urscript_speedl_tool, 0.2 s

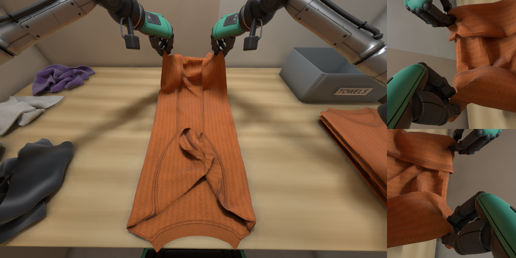R 101 196 511, 12 85 51, -92 -10 39, 1, tips 14 38 125, 21 55 126, 4 53 128, -12 47 121, -28 49 109. L -108 193 510, -12 85 52, -92 10 -38, 0, tips 14 -39 125, 20 -55 126, 2 -52 127, -12 -47 121, -28 -49 110. Base. Head 0 34. Camera 347, 0 78 62, 100 0 0

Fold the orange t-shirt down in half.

speedl(in_tool([0.019, -0.012, -0.053, 0.02, 0.04, -0.01]), a=5) # right
rq_move(255) # right
set_thumb([0.000, 0.000, 0.000]) # right
set_index([0.000, 0.000, 0.000]) # right
set_middle([0.000, 0.000, 0.000]) # right
set_ring([0.000, 0.000, 0.000]) # right
set_little([0.000, 0.000, 0.000]) # right
speedl(in_tool([0.018, 0.015, -0.052, -0.06, 0.02, -0.02]), a=5) # left
rq_move(255) # left
set_thumb([0.000, 0.000, 0.000]) # left
set_index([0.000, 0.000, 0.000]) # left
set_middle([0.000, 0.000, 0.000]) # left
set_ring([0.000, 0.000, 0.000]) # left
set_little([0.000, 0.000, 0.000]) # left
set_base([0.000, 0.000, 0.00])
set_head([0.00, 0.00])
